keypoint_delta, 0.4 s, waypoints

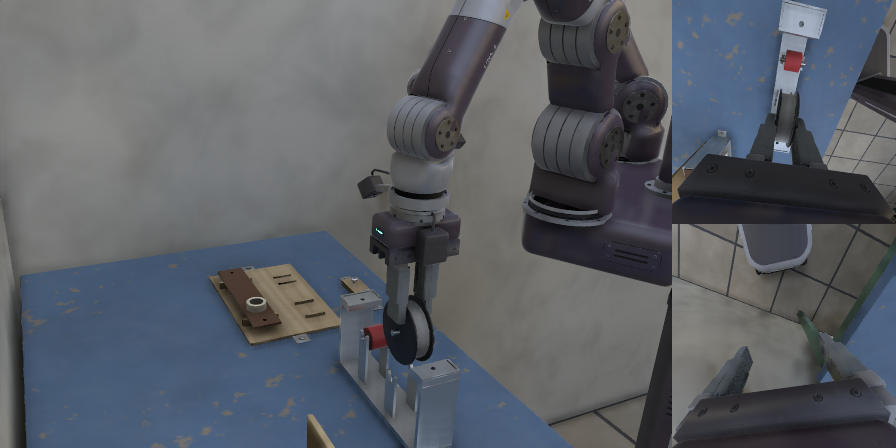R 179 444 1309, 0 100 0, -56 0 -83, 94. L 100 391 719, 0 100 -1, 91 1 41, 26. Base. Camera 550, 1 37 93, 100 -3 0

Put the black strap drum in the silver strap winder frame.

R500500500500500500500500500 L500511500491500495509500504 B500500500
